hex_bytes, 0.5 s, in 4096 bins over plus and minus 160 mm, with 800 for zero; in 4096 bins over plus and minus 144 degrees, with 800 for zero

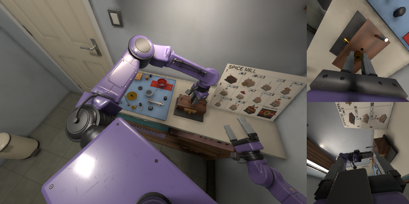R 395 482 174, -14 0 99, 0 100 0, 94. L 262 557 361, -1 100 0, -23 0 97, 25. Base. Head 40 58. Camera 661, 0 85 53, 100 0 0

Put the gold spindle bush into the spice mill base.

8008008008008008000007F8803895800800800FED800800800800800
